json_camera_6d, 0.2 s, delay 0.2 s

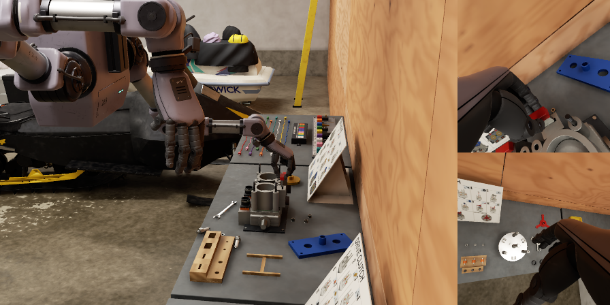R -100 -14 951, -33 75 57, 62 63 -46, 96, tips 15 -12 123, 26 105 124, 5 106 125, -16 106 122, -40 102 103. L 207 87 1990, 3 94 33, -99 -3 17, 11, tips 15 -32 124, 21 -57 126, 5 -58 126, -12 -42 56, -28 -40 51. Base. Camera 1753, -2 -94 -33
{"right": {"position": [-0.100, -0.014, 0.951], "rotation": [0.707, -0.205, 0.677, 0.624, 0.632, -0.460], "gripper": 0.096, "thumb": [0.015, -0.012, 0.123], "index": [0.026, 0.105, 0.124], "middle": [0.005, 0.106, 0.125], "ring": [-0.016, 0.106, 0.122], "little": [-0.040, 0.102, 0.103]}, "left": {"position": [0.207, 0.087, 1.990], "rotation": [-0.166, 0.334, -0.928, -0.986, -0.030, 0.165], "gripper": 0.011, "thumb": [0.015, -0.032, 0.124], "index": [0.021, -0.057, 0.126], "middle": [0.005, -0.058, 0.126], "ring": [-0.012, -0.042, 0.056], "little": [-0.028, -0.040, 0.051]}, "base": [0.000, 0.000, 0.000]}

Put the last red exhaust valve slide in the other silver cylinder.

{"right": {"position": [-0.101, -0.014, 0.951], "rotation": [0.707, -0.205, 0.677, 0.624, 0.632, -0.460], "gripper": 0.096, "thumb": [0.015, -0.012, 0.123], "index": [0.026, 0.105, 0.124], "middle": [0.005, 0.106, 0.125], "ring": [-0.016, 0.106, 0.122], "little": [-0.040, 0.102, 0.103]}, "left": {"position": [0.203, 0.088, 1.991], "rotation": [-0.147, 0.373, -0.916, -0.979, 0.075, 0.188], "gripper": 0.000, "thumb": [0.018, -0.050, 0.119], "index": [0.020, -0.046, 0.122], "middle": [0.005, -0.050, 0.122], "ring": [-0.012, -0.043, 0.056], "little": [-0.027, -0.040, 0.052]}, "base": [0.000, 0.000, 0.000]}
